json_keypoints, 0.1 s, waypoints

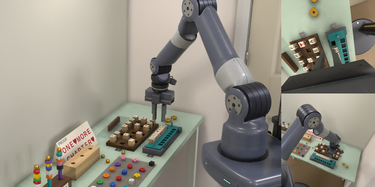R 126 -471 74, 1 0 -100, -67 75 0, 27. Base. Camera 940 1095 836, -40 -85 -35, -91 42 2
{"arm": {"points": [125.6, -471.2, 194.1, 141.8, -488.3, 74.1, 110.7, -453.5, 74.1]}, "base": [0.0, 0.0, 0.000]}

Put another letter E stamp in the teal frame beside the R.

{"arm": {"points": [145.1, -508.1, 184.2, 160.5, -525.2, 64.2, 129.3, -490.3, 64.3]}, "base": [0.1, -1.1, 0.001]}
